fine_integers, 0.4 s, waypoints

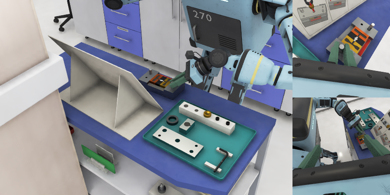R 261 -233 350, 8 88 -46, 100 -8 3, 110. L 439 37 59, 45 -67 -58, -83 -56 0, 14. Base. Camera 1270 663 839, -57 -53 -63, -65 76 -6
26095,-23292,34963,-16228,-15194,-10097,11000,43949,3732,5947,21787,-11546,11181,1362,0,0,0

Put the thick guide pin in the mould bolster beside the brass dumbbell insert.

26153,-23306,34965,-16224,-15188,-10100,11000,43950,3733,5946,21832,-11538,11104,2762,19,-15,-1
